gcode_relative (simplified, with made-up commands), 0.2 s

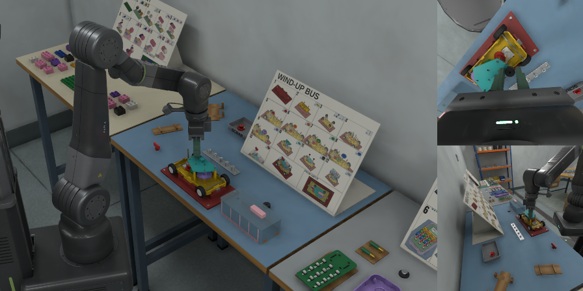R 421 193 892, 0 0 -100, 20 98 0, 24. Base. Camera 130 -1336 1980, 19 80 -57, 97 -23 0

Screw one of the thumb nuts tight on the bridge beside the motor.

G91 G1 X0.0 Y0.0 Z0.0 A-0.2 B0.1 C0.0 S35.5
